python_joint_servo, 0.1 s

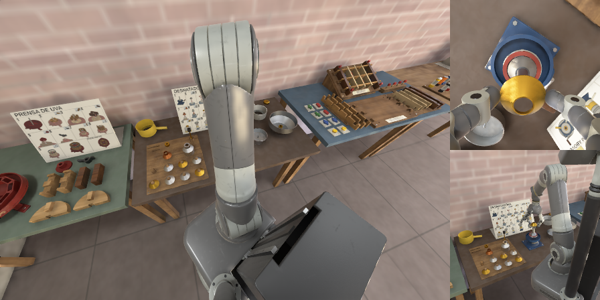R joints 21 17 -20 110 -7 62 -68, 451 -299 199, 3 0 -100, 99 10 3, 52, tips 0 -41 176, 30 101 174, 0 34 178, -30 98 176. Torso joints 700. Base. Camera -4 109 792, 45 -39 -80, -65 -76 0
arm.servo_j([0.358, 0.303, -0.357, 1.923, -0.129, 1.077, -1.188])
arm.gripper.move(0.052)
arm.move_thumb(0.000, -0.041, 0.176)
arm.move_index(0.030, 0.101, 0.174)
arm.move_middle(0.000, 0.034, 0.178)
arm.move_ring(-0.030, 0.098, 0.176)
torso.move(0.700)
base.move(0.000, 0.000, 0.000)

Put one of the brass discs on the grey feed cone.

arm.servo_j([0.364, 0.325, -0.352, 1.938, -0.103, 1.032, -1.185])
arm.gripper.move(0.037)
arm.move_thumb(0.000, -0.036, 0.175)
arm.move_middle(0.000, 0.025, 0.176)
